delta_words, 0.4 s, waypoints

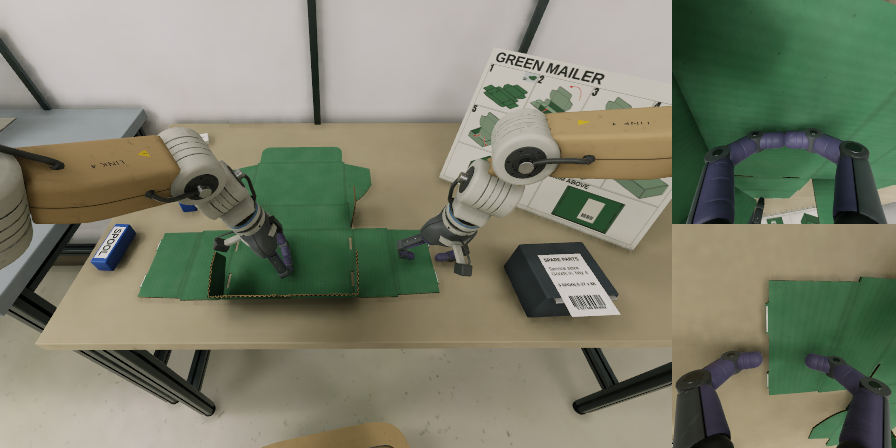R 176 528 364, -16 97 17, -99 -15 -4, 44, tips 0 -31 130, 0 30 130. L -93 536 365, 34 93 11, -25 -2 97, 0, tips 0 7 124, 0 -5 124. Base. Head -10 49. Camera 1333, 0 76 65, 100 0 0

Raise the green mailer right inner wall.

R left 8 down 4 away 2 tipaway 0 close 1t500500500i500500500 L left 1 down 15 near 5 tipnear 1 open 1t500499504i500502503 B500500500
